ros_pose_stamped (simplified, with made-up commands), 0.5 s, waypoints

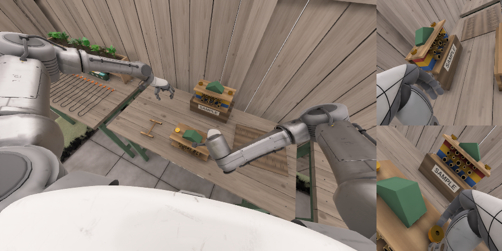R 449 -40 132, -1 0 -100, 100 -2 -1, 18, tips 15 27 134, 16 76 136, 7 46 76, -11 44 68. L 681 272 200, 0 0 -100, -48 88 -1, 59, tips 12 -13 134, 26 -88 135, 7 -88 135, -11 -44 72. Base. Camera 127 15 769, 54 11 -83, 19 -98 0
right_pose: {position: {x: 0.4491, y: -0.0401, z: 0.1315}, orientation: {x: -0.715, y: -0.699, z: 0.003, w: 0.002}}
right_gripper: {position: 0.0178}
right_thumb: {thumb_x: 0.0147, thumb_y: 0.0270, thumb_z: 0.1336}
right_index: {index_x: 0.0161, index_y: 0.0758, index_z: 0.1358}
right_middle: {middle_x: 0.0070, middle_y: 0.0463, middle_z: 0.0758}
right_ring: {ring_x: -0.0107, ring_y: 0.0435, ring_z: 0.0683}
left_pose: {position: {x: 0.6811, y: 0.2723, z: 0.2003}, orientation: {x: -0.248, y: 0.969, z: -0.003, w: 0.001}}
left_gripper: {position: 0.0586}
left_thumb: {thumb_x: 0.0125, thumb_y: -0.0133, thumb_z: 0.1339}
left_index: {index_x: 0.0261, index_y: -0.0880, index_z: 0.1354}
left_middle: {middle_x: 0.0070, middle_y: -0.0883, middle_z: 0.1351}
left_ring: {ring_x: -0.0108, ring_y: -0.0436, ring_z: 0.0715}
base: {forward: 0.0000, left: 0.0000, turn_left: 0.000}

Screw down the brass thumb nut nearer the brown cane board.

right_pose: {position: {x: 0.4465, y: -0.0251, z: 0.1329}, orientation: {x: -0.716, y: -0.698, z: 0.000, w: 0.003}}
right_gripper: {position: 0.0174}
right_thumb: {thumb_x: 0.0146, thumb_y: 0.0270, thumb_z: 0.1346}
right_index: {index_x: 0.0160, index_y: 0.0755, index_z: 0.1357}
right_middle: {middle_x: 0.0071, middle_y: 0.0465, middle_z: 0.0791}
right_ring: {ring_x: -0.0107, ring_y: 0.0433, ring_z: 0.0710}
left_pose: {position: {x: 0.6810, y: 0.2722, z: 0.2003}, orientation: {x: -0.248, y: 0.969, z: -0.003, w: 0.001}}
left_thumb: {thumb_x: 0.0122, thumb_y: -0.0136, thumb_z: 0.1338}
left_index: {index_x: 0.0261, index_y: -0.0882, index_z: 0.1354}
left_ring: {ring_x: -0.0108, ring_y: -0.0436, ring_z: 0.0716}
base: {forward: 0.0000, left: -0.0002, turn_left: 0.000}
